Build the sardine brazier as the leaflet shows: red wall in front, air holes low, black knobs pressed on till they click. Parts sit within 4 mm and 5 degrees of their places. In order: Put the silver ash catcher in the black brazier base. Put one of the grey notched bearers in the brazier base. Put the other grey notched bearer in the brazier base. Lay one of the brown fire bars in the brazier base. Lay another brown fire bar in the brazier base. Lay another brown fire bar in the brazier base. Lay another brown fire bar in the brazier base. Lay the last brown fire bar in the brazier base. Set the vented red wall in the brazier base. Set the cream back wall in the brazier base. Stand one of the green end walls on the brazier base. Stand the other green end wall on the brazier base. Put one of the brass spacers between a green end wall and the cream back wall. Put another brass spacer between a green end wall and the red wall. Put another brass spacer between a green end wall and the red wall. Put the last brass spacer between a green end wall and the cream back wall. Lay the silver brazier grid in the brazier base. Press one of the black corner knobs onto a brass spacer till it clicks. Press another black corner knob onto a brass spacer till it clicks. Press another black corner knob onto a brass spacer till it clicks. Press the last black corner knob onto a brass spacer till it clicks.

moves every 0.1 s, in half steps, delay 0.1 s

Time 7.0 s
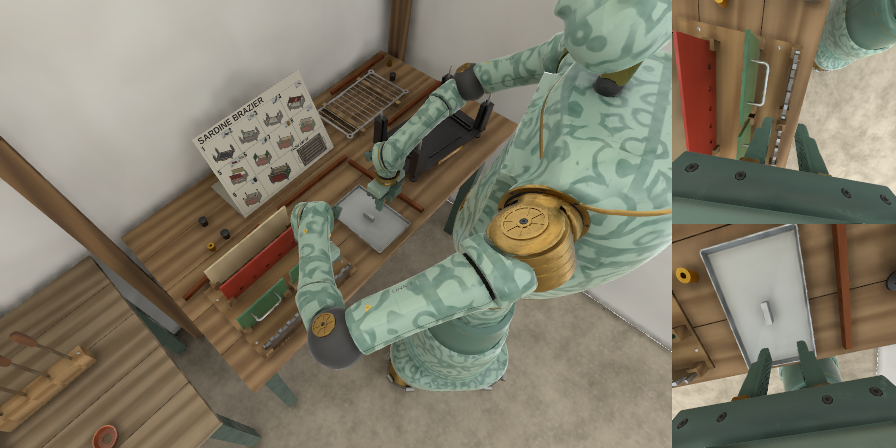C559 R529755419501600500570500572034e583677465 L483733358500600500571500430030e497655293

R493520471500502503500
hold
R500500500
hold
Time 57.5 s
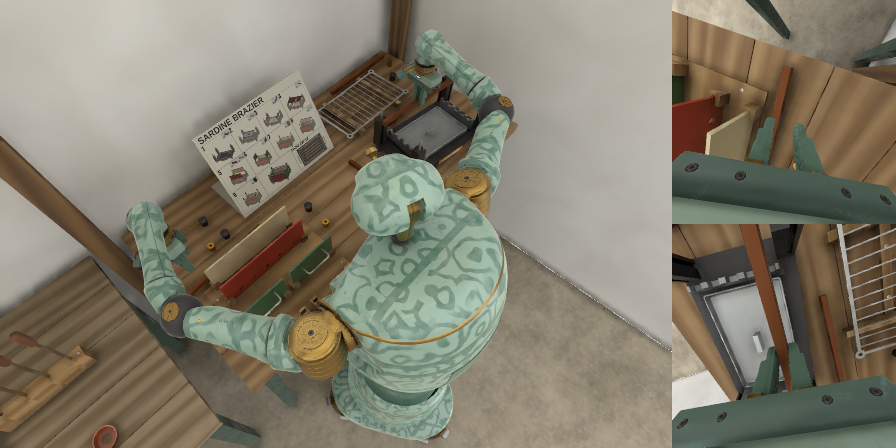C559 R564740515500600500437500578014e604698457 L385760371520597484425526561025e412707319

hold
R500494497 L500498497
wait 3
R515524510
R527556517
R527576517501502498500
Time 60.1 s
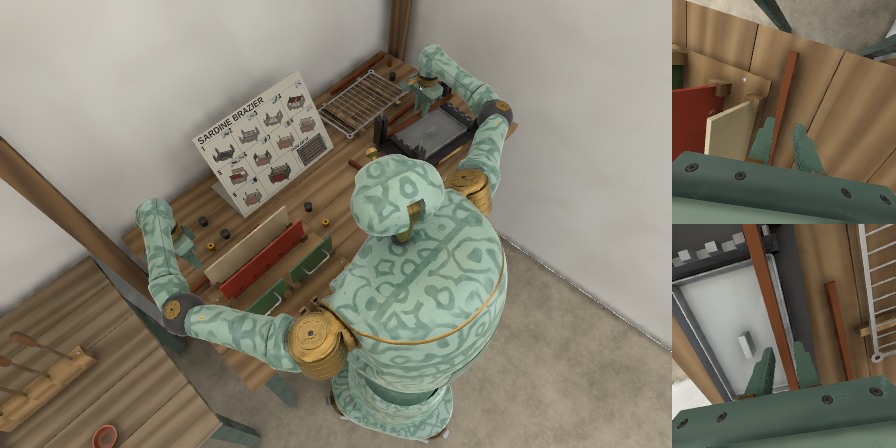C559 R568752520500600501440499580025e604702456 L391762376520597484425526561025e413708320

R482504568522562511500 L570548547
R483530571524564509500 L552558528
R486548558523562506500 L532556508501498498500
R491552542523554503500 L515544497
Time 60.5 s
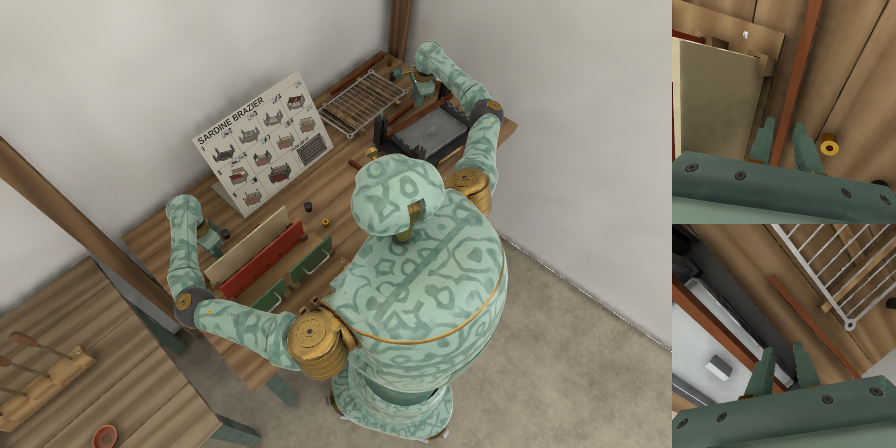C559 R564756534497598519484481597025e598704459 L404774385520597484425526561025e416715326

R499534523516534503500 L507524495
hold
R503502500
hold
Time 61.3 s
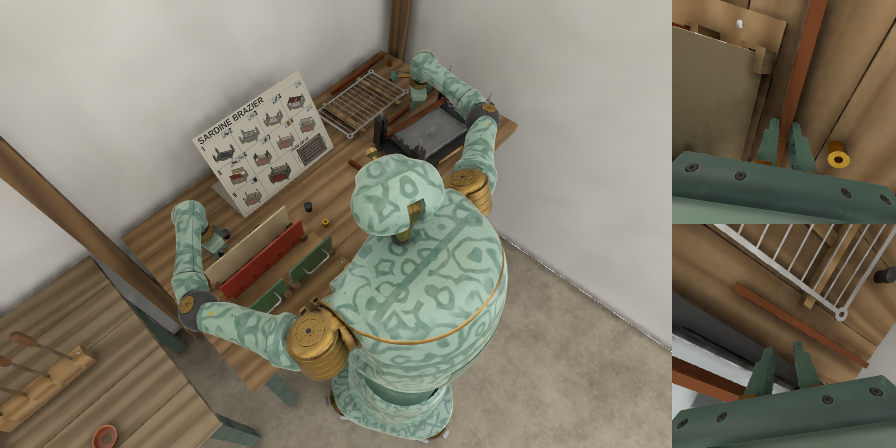C559 R564761537500597526499474597025e597706458 L405777384521597484425526560014e417717325

R500494497 L501496498
R497472487498500499500 L501472498
R492446472493500499500 L501440498
R483436436490500500500 L499402502502490504500
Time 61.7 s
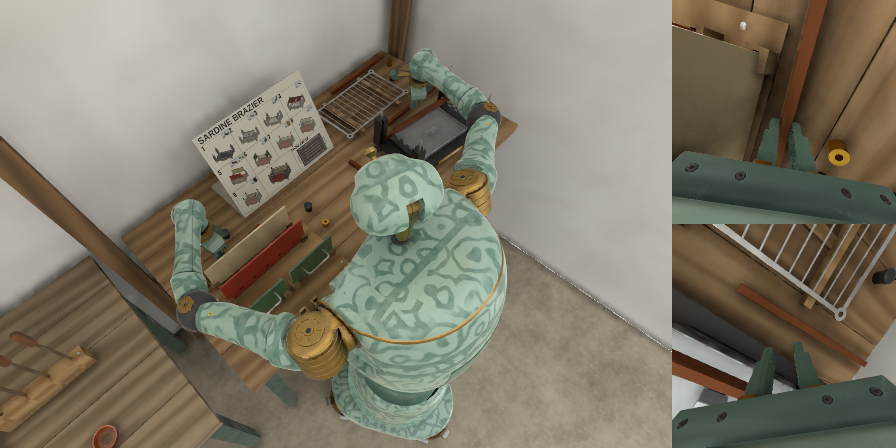C559 R563757536500597525499475597025e598705458 L405774384521597484424526560014e416716325

R474440406487500500500 L499374502505476507500
R467454382487500500500 L498360496507460511500
R462466373484500500500 L500360487509450515500
R458476372484500500500 L502374463507446516500
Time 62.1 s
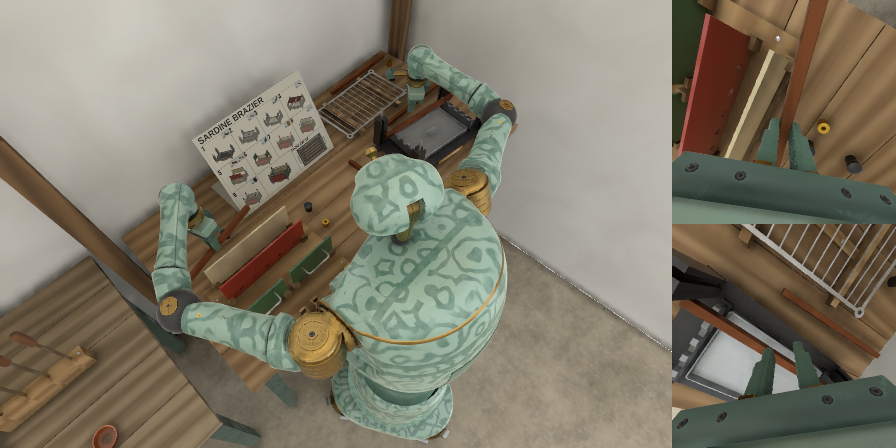C559 R556746513500599517499483599025e608699454 L405746383516599493410517540014e411699318

R451478377484500500500 L504386439506446515500
R439478379484500500500 L506404414504446517500
R429478385484500500500 L508420403503448515500
R419478394483500499500 L509438411500456513500
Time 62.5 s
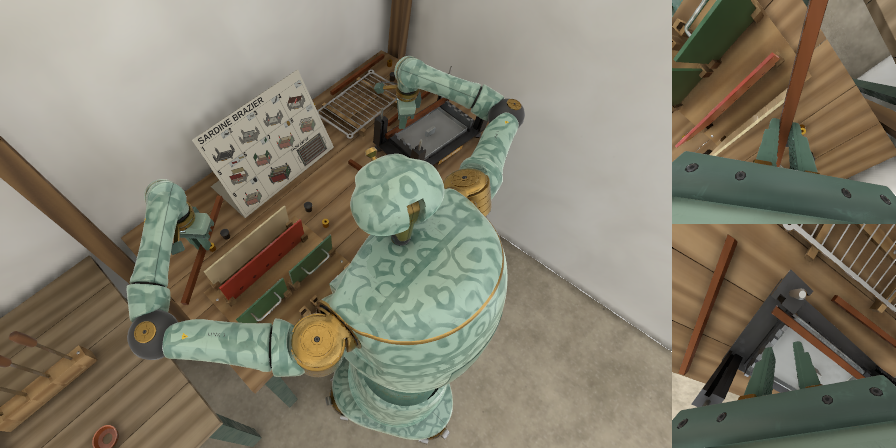C559 R544741489500600508499492600025e609698454 L407727367505600500400505502014e409686298

R411478403484500500500 L506452433500468510500
R399478414490500500500 L503470461499482507500
R396478422
R394478428497500500500
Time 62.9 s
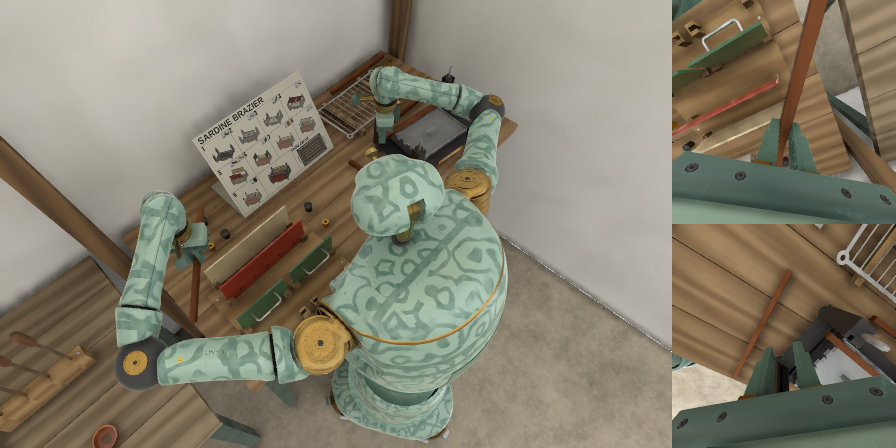C559 R527737472501600501499499600025e598699459 L408722358500600500401500487014e410682289

R398480432497500500500
R415482443
R436486458
R467492478
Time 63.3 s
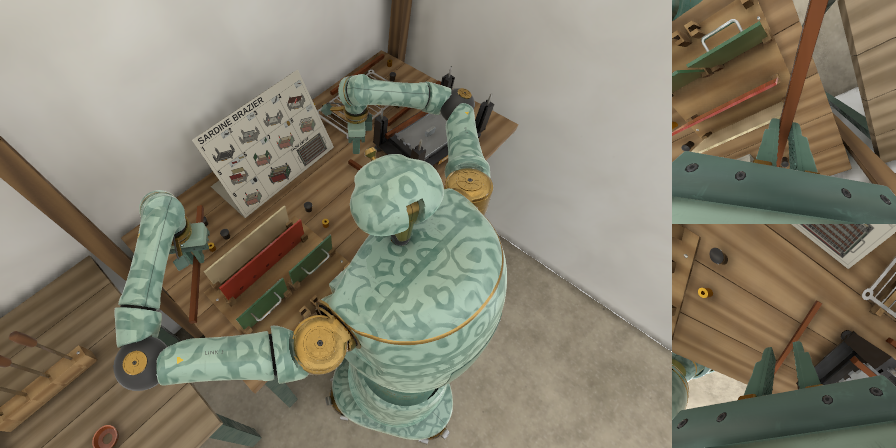C559 R507733460501600500500500600025e579696464 L407722358500600500401500487014e410681289

hold
R501500498
hold
hold
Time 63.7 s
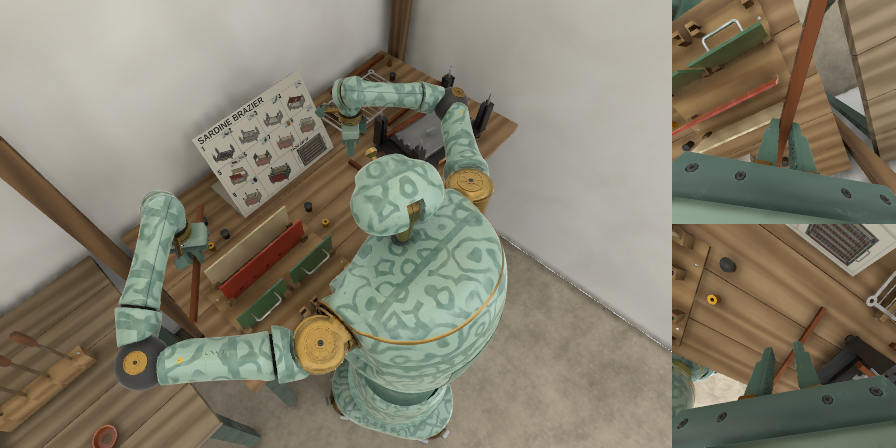C559 R505733458501600500500500600025e574696464 L408722358500600500401500487014e410681289

R501498498
R503498500
hold
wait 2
B500498497
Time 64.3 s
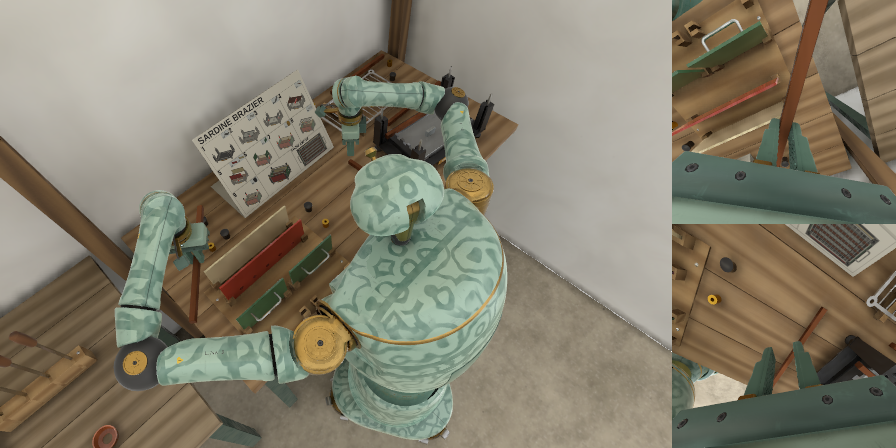C559 R505733458501600500499500600025e574696464 L408722358500600500401500487014e410681289

B501492487
B502483472
B502473457
B502465444
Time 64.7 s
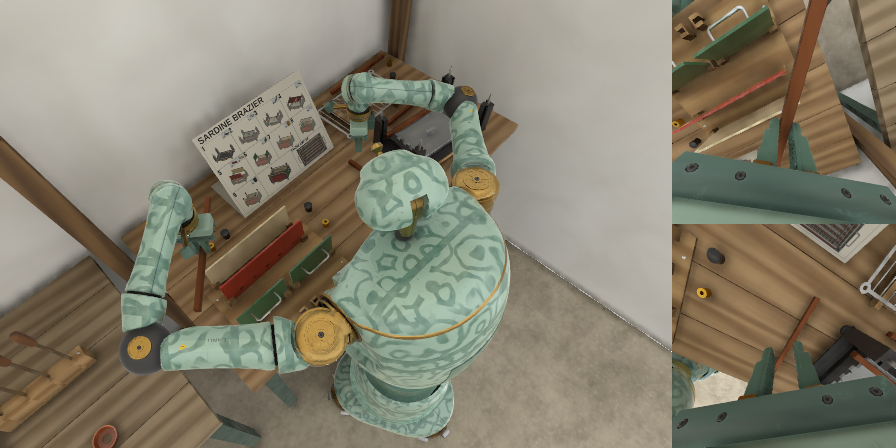C559 R514733463501600500505500600025e581696465 L412722369500600500400500492014e411681296

B502459434
L504494498500500500500 B502455428
B502453425
L503494500 B502453424
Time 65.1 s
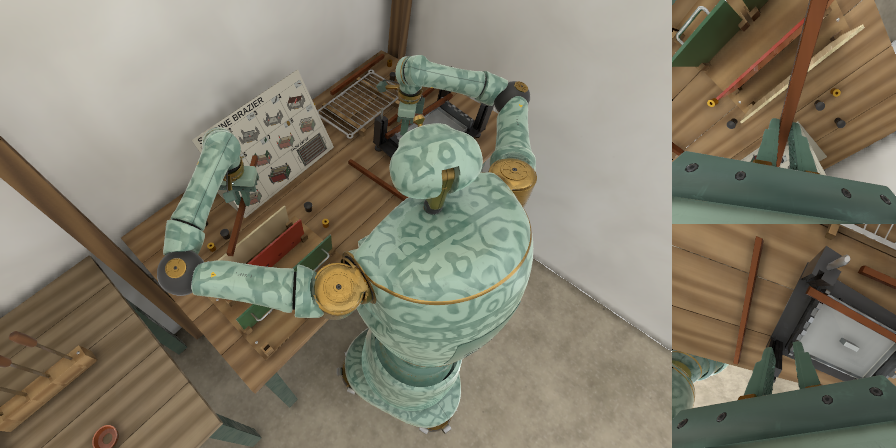C559 R553733479501600500524500597025e617696468 L435722406500600500401500512014e419681333

R503498497 B502454426
B502458433
B502464443
B502472456
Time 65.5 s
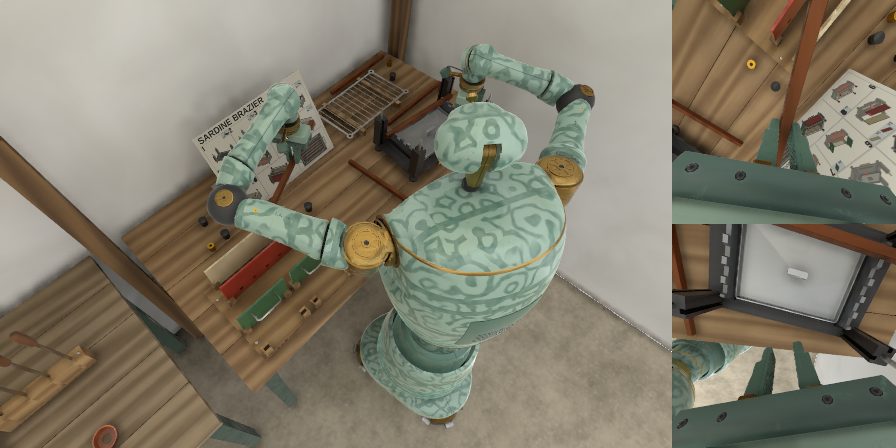C559 R601733488500600500545500590025e665696462 L470721443500600499406500533014e440681380

B501481469
B501490484
B502495491
B505494488
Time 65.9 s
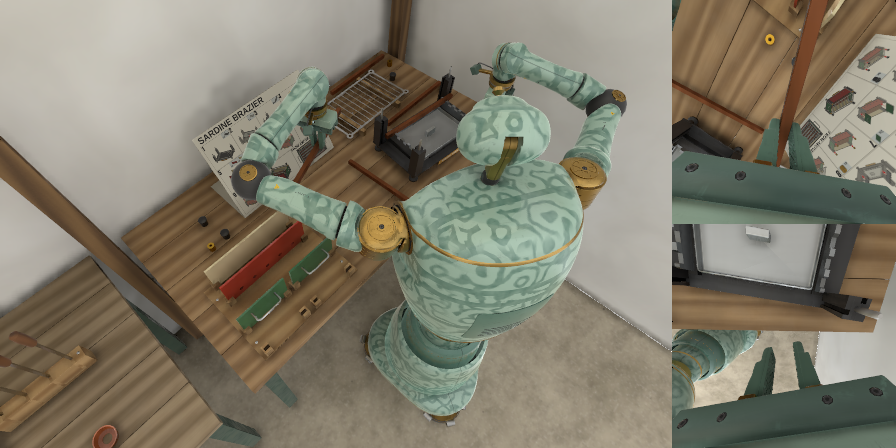C559 R614733488500600500550500587025e676696458 L480721451500600500408500539014e447681390

B509488476
B513482463
B516476453
B519472445
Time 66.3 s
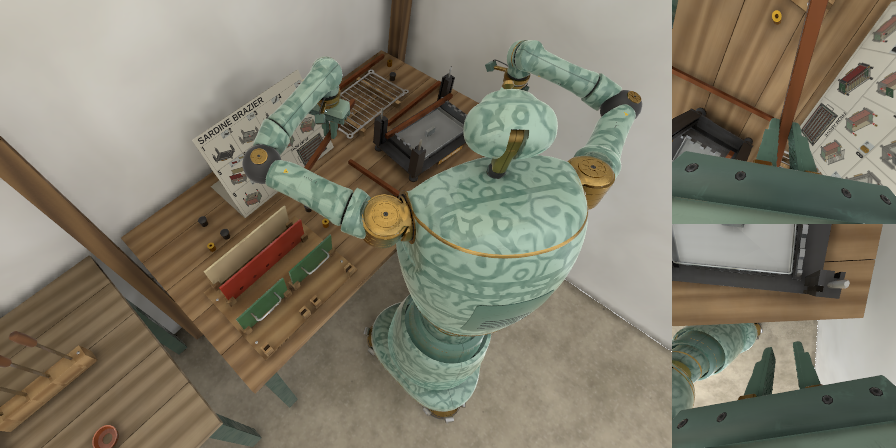C559 R628733491501600500557500582025e686696457 L492722464500600500411500546014e452681402

B521468439
B522466435
B522465432
B522466433
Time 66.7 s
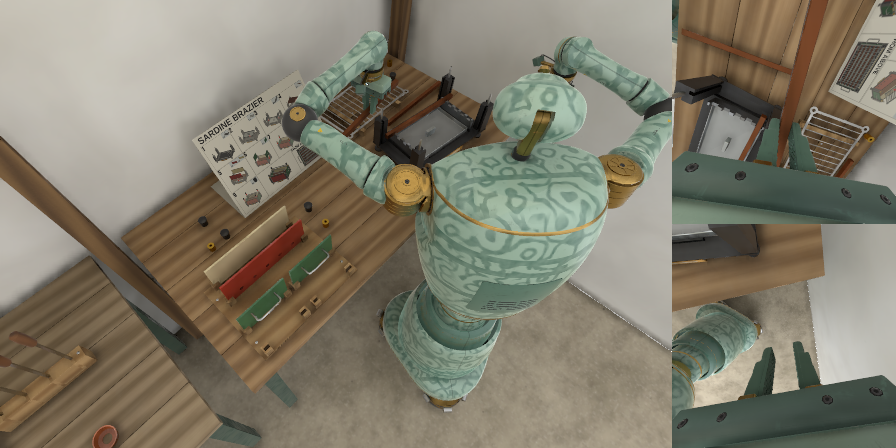C559 R662733492501600500570500571025e712696448 L523722490500600500421500561014e473681435

B522467436
B520470442
B518473449
B515478458
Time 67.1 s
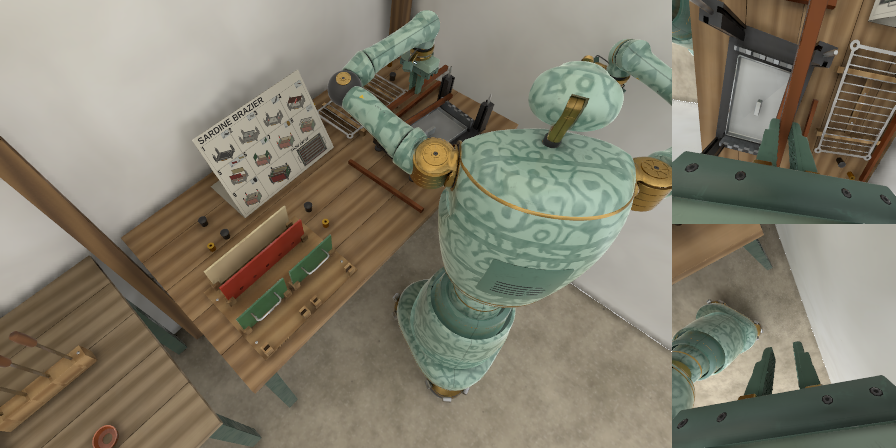C559 R697733487500600499582500557025e738696435 L560722510500600500433500574014e501681466

B511484468
B507490480
hold
hold
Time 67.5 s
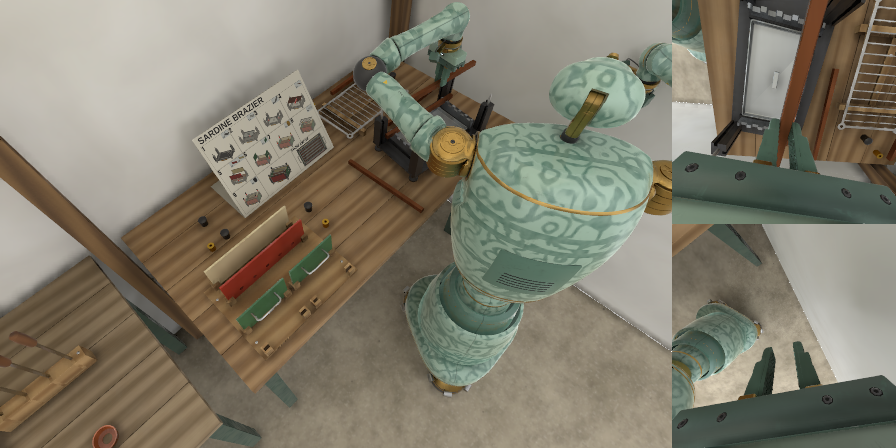C559 R712733483500600500586500551025e751696425 L577722517500600500439500580014e518681480

hold
hold
hold
hold
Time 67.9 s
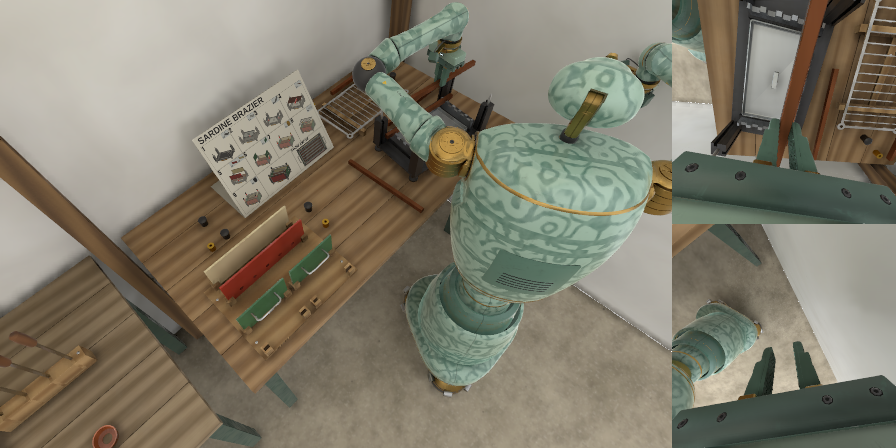C559 R711733483500600499586500551025e751696426 L577722517500600500439500579014e518681480

hold
L498498499
L494514498
L490534497
L488554495500498500500
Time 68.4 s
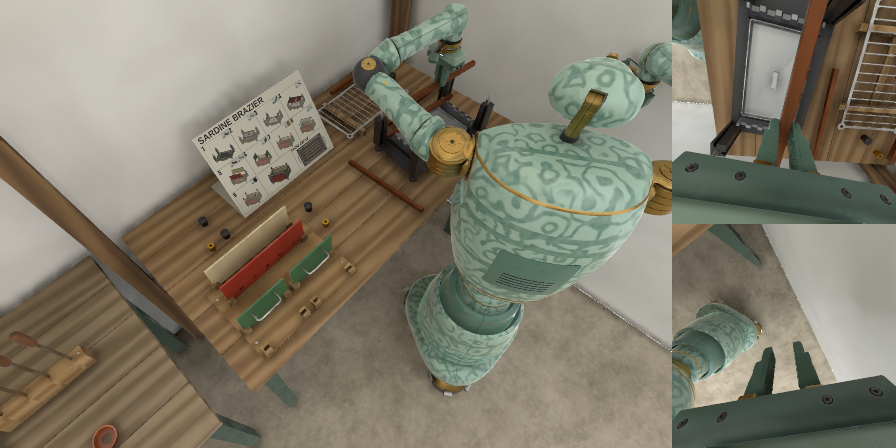C559 R711733483500600500586500551025e751696426 L576723517500600500439500579014e517682480

L493562496
L495558496
L498544499
L500522497
